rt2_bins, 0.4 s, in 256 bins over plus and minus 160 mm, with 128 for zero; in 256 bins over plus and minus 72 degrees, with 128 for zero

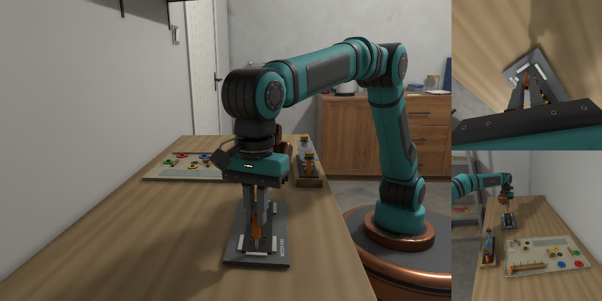R 765 547 882, 0 0 -100, 79 -62 0, 12. Camera 871 1058 1160, -10 -96 -27, -99 12 -5

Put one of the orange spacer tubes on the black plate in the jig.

0 128 128 121 128 128 128 255
